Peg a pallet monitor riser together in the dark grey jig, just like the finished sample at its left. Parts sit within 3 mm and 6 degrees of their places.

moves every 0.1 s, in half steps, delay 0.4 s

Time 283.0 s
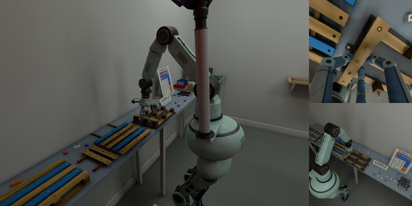C521 R483643545498600496551504586031t500472647i516513644m482513645e520504525

Rt500503499i499498500m500498500
Rt500499500i501501500m499501500
Rt500497500i503501500m497502500
Rt500495500i505502500m495502500
Ri510503501m491503501
Rt500499500i509502502
hold
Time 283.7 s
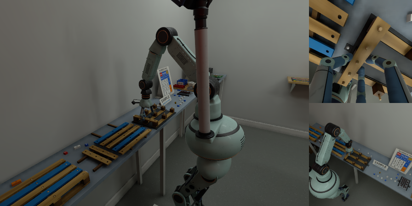C521 R483644545498600496551505586033t500470647i516514645m482514645e519504526

Ri504500501m497500501
hold
hold
R500498500
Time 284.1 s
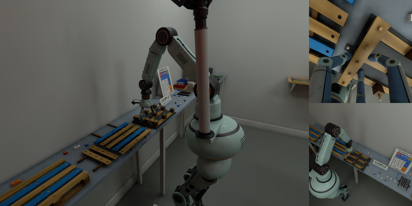C521 R483644545498600496551504586047t500466647i525516646m474516645e519504526

R500494500i501501500m499501500
R500478498
R496462492i501501500
R481458470
R463460443
R452472423500500498500
